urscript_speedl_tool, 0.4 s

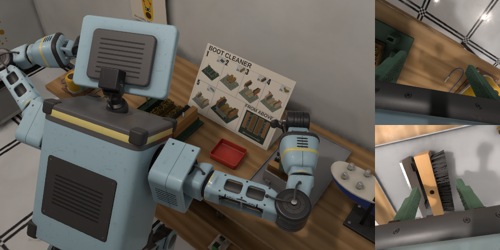R 327 1095 855, 1 100 2, 61 -2 79, 65. L -409 1009 1169, 0 100 -1, -91 0 43, 110. Base. Camera 1955, -2 72 69, 100 3 0

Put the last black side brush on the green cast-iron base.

speedl(in_tool([-0.035, -0.002, 0.098, 0.00, 0.00, 0.01]), a=5) # right
rq_move(104) # right
speedl(in_tool([0.000, 0.000, 0.000, 0.00, 0.00, 0.00]), a=5) # left
rq_move(0) # left
set_base([0.000, 0.000, 0.000])
